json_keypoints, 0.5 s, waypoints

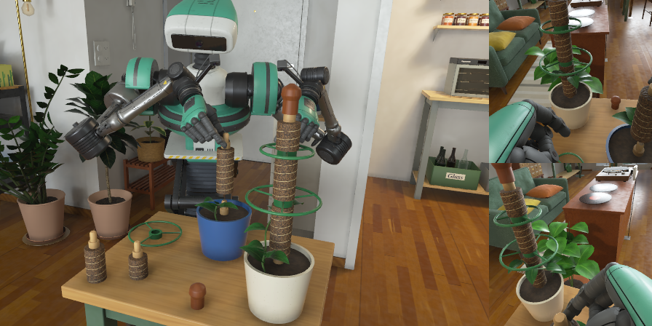R 518 73 293, 16 64 -75, 97 -24 0, 9, tips 16 28 125, 17 59 126, 6 45 62, -10 43 56, -22 42 51. L 444 224 277, 7 -49 -87, -99 -12 -1, 49, tips 15 -3 124, 15 -91 125, 6 -44 74, -10 -40 66, -21 -39 60. Base. Camera 1390 81 516, -95 5 -30, 4 100 4
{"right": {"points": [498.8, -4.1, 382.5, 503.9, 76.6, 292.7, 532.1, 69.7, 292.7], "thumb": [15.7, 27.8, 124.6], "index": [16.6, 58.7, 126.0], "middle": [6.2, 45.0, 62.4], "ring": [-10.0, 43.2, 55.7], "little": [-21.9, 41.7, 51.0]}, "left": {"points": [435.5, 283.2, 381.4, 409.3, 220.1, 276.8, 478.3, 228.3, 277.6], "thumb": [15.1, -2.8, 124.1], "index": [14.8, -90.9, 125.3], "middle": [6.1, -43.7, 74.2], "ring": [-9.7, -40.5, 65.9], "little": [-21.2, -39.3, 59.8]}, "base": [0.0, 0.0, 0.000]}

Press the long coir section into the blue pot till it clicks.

{"right": {"points": [498.5, -4.3, 368.7, 507.6, 75.3, 278.8, 527.0, 70.5, 278.7], "thumb": [17.1, 45.4, 119.6], "index": [18.8, 41.7, 119.9], "middle": [6.2, 45.0, 62.3], "ring": [-10.1, 43.5, 55.5], "little": [-21.5, 41.7, 51.0]}, "left": {"points": [435.8, 283.3, 381.0, 409.8, 220.2, 276.4, 478.3, 228.3, 277.2], "thumb": [15.1, -2.9, 124.1], "index": [15.2, -91.3, 125.3], "middle": [6.1, -43.7, 74.3], "little": [-21.0, -39.3, 59.9]}, "base": [0.0, 0.2, 0.000]}
